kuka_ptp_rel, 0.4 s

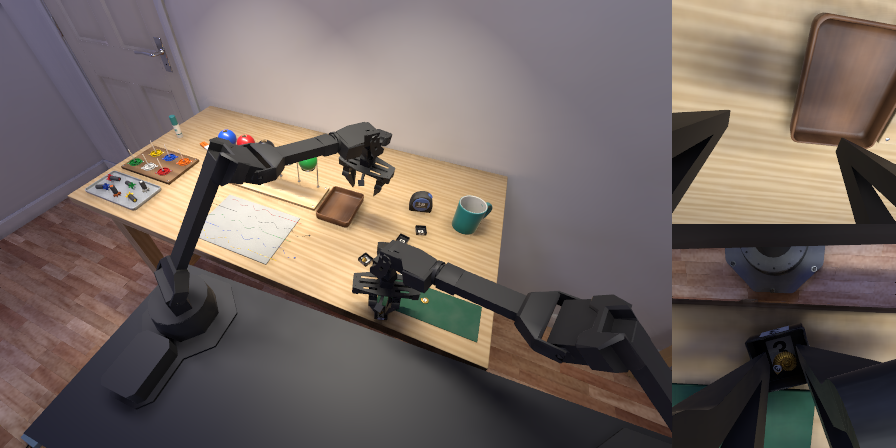R joints 69 53 52 4 78 54, 246 54 15, -8 -2 -100, -24 97 0, 18. L joints 33 35 62 -9 74 25, 540 197 132, 21 4 -98, 16 98 8, 66. Camera -132 29 707, 64 25 -73, 36 -93 0

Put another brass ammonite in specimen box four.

R: PTP_REL {A1 0.01, A2 -0.01, A3 -0.17, A4 -0.32, A5 0.64, A6 0.00}
R: GRIP(14.9)
